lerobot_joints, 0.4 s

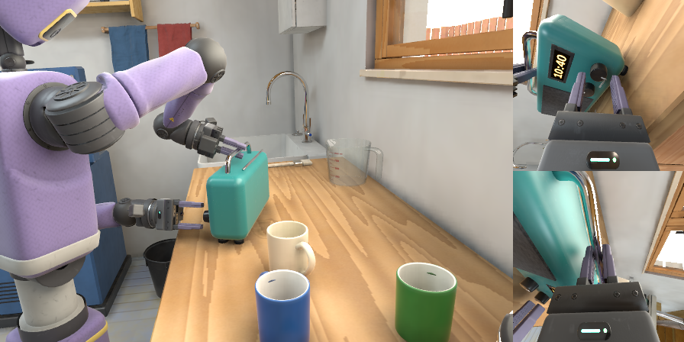R joints 118 22 -134 114 -115 110 66, 383 -219 183, 40 -84 -37, 10 -36 93, 12. L joints 10 8 -52 96 94 -23 26, 266 -169 56, 26 -97 0, -32 -9 -94, 37. Torso joints 409. Camera -326 -670 372, 83 48 -28, 48 -87 -6
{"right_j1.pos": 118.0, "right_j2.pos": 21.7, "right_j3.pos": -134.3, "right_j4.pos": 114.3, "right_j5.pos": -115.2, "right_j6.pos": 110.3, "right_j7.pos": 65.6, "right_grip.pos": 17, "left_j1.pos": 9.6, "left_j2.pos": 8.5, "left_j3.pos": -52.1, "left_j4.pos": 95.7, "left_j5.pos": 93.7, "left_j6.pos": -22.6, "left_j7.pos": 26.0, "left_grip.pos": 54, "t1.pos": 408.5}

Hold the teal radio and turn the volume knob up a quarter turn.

{"right_j1.pos": 118.1, "right_j2.pos": 21.8, "right_j3.pos": -134.2, "right_j4.pos": 114.4, "right_j5.pos": -115.1, "right_j6.pos": 110.4, "right_j7.pos": 65.5, "right_grip.pos": 0, "left_j1.pos": 11.0, "left_j2.pos": 10.1, "left_j3.pos": -51.3, "left_j4.pos": 95.4, "left_j5.pos": 97.7, "left_j6.pos": -23.4, "left_j7.pos": 41.0, "left_grip.pos": 54, "t1.pos": 408.8}
